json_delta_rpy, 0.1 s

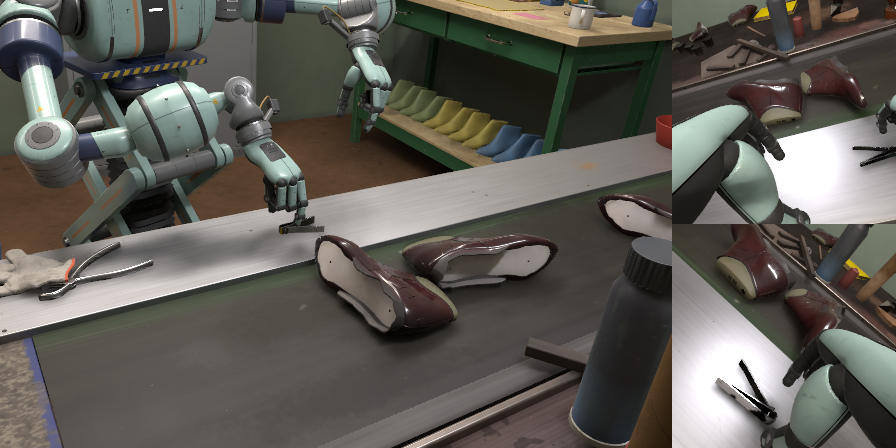R 568 -43 42, 1 4 -100, 100 -2 1, 33, tips 15 15 124, 15 81 125, 6 44 72, -10 40 65. L 543 163 173, -11 -27 -96, -99 8 9, 39, tips 15 -9 125, 15 -84 125, 6 -44 74, -10 -40 66. Camera 1308 -751 559, -58 67 -46, 73 68 7

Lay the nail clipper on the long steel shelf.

{"right": {"position": {"x": -2.3, "y": -3.9, "z": 15.3}, "grip": 0.35}}
